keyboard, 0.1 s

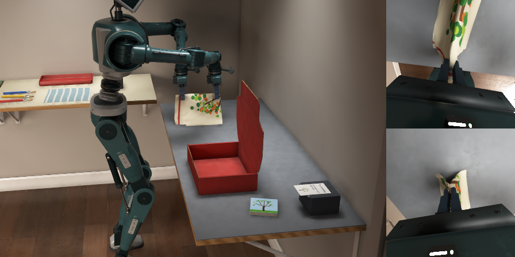R 118 861 2554, 8 100 1, 8 0 -100, 4. L -59 860 2538, 4 100 0, 7 0 -100, 11. Base. Camera 996, 0 38 93, 100 1 0

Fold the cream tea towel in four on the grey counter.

R> a2 r14 s8 e4 z2 L> a2 r14 w4 e4 x5
